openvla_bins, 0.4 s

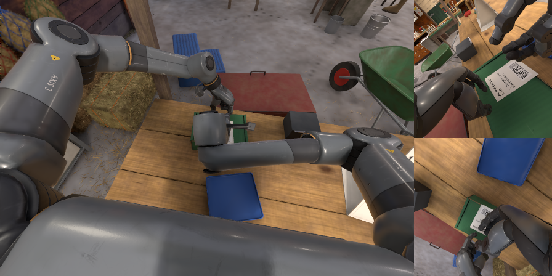R 70 -59 566, 27 -62 74, -4 76 65, 23, tips 17 27 123, 25 67 124, 6 67 124, -13 40 66. L 57 -104 685, -15 56 81, -99 -14 -8, 17, tips 17 -23 123, 26 -70 125, 6 -43 75, -13 -40 67. Base. Head 9 59. Camera 634, 0 -51 -86

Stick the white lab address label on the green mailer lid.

128 128 128 128 128 128 62 128 128 128 128 128 128 128 128 128 128 128 128 128 129 125 128 128 128 46 128 128 128 128 128 128 128 128 128 128 128 128 128 128 128 128 128
